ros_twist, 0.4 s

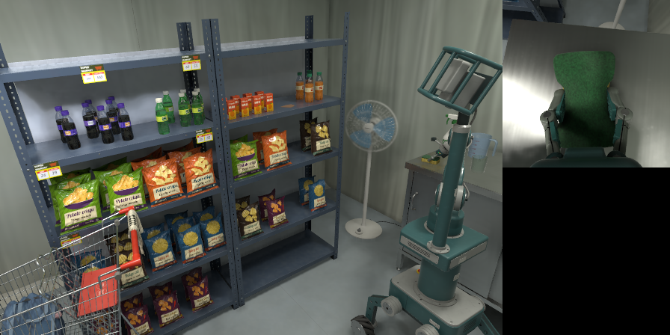R 481 -527 920, 63 14 -76, 22 -98 0, 43. Base. Camera -760 1385 1782, 83 -40 -39, -46 -88 -6

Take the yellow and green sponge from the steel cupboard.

twist: {linear: {x: 0.000, y: 0.005, z: 0.063}, angular: {x: 0.00, y: 0.00, z: 0.00}}
gripper: {position: 0.040}
cmd_vel: {linear: {x: 0.000, y: 0.000}, angular: {z: 0.000}}
